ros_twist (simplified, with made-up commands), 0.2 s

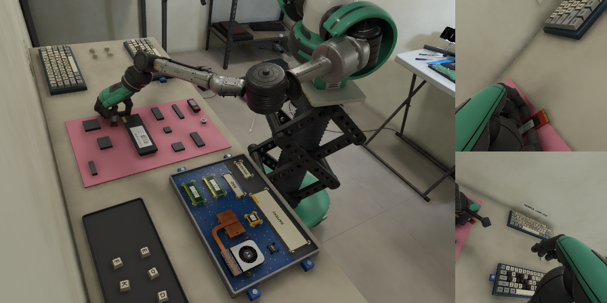R 489 -86 290, 0 0 -100, 100 0 0, 96, tips 15 -12 123, 21 106 124, 4 106 125, -13 107 122, -28 104 102. L 700 132 0, 0 0 -100, -100 -5 0, 8, tips 17 -31 106, 18 -64 107, 7 -44 70, -10 -40 62, -21 -40 56. Base. Camera 568 937 620, -21 -71 -67, -98 16 14

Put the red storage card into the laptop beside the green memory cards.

right_twist: {linear: {x: 0.000, y: 0.000, z: 0.000}, angular: {x: 0.00, y: 0.00, z: 0.00}}
right_gripper: {position: 0.096}
right_thumb: {thumb_x: 0.000, thumb_y: 0.000, thumb_z: 0.000}
right_index: {index_x: 0.000, index_y: 0.000, index_z: 0.000}
right_middle: {middle_x: 0.000, middle_y: 0.000, middle_z: 0.000}
right_ring: {ring_x: 0.000, ring_y: 0.000, ring_z: 0.000}
right_little: {little_x: 0.000, little_y: 0.000, little_z: 0.000}
left_twist: {linear: {x: 0.000, y: -0.001, z: 0.012}, angular: {x: 0.00, y: 0.00, z: 0.00}}
left_gripper: {position: 0.000}
left_thumb: {thumb_x: 0.000, thumb_y: 0.000, thumb_z: 0.000}
left_index: {index_x: 0.000, index_y: 0.000, index_z: 0.000}
left_middle: {middle_x: 0.000, middle_y: 0.000, middle_z: -0.009}
left_ring: {ring_x: 0.000, ring_y: 0.000, ring_z: -0.008}
left_little: {little_x: 0.000, little_y: 0.000, little_z: 0.000}
cmd_vel: {linear: {x: 0.000, y: 0.000}, angular: {z: 0.00}}
